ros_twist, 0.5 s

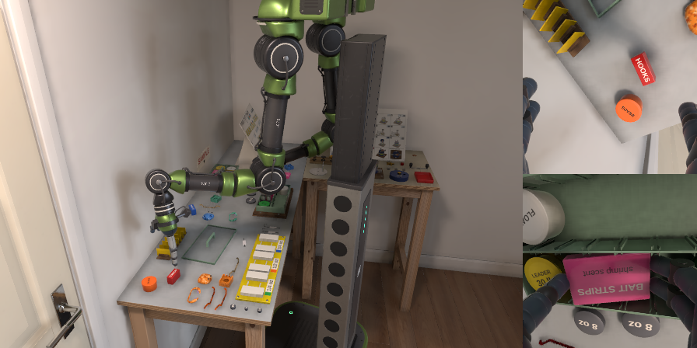R 297 -176 40, 7 -26 -96, -25 93 -27, 72, tips 0 -46 146, 12 43 147, -12 43 147. L 370 467 143, 30 -16 -94, -82 45 -34, 126, tips 0 75 145, 12 -74 147, -12 -74 147. Base. Camera -384 1289 893, 40 -81 -42, -90 -44 -1

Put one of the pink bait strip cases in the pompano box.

right_twist: {linear: {x: 0.000, y: 0.000, z: 0.002}, angular: {x: 0.00, y: 0.00, z: 0.00}}
right_gripper: {position: 0.079}
right_thumb: {thumb_x: 0.000, thumb_y: -0.019, thumb_z: 0.000}
right_index: {index_x: 0.000, index_y: 0.019, index_z: 0.000}
right_middle: {middle_x: 0.000, middle_y: 0.019, middle_z: 0.000}
left_twist: {linear: {x: 0.000, y: 0.000, z: 0.000}, angular: {x: 0.00, y: 0.00, z: 0.00}}
left_gripper: {position: 0.126}
left_thumb: {thumb_x: 0.000, thumb_y: 0.000, thumb_z: 0.000}
left_index: {index_x: 0.000, index_y: 0.000, index_z: 0.000}
left_middle: {middle_x: 0.000, middle_y: 0.000, middle_z: 0.000}
cmd_vel: {linear: {x: 0.000, y: 0.000}, angular: {z: 0.000}}
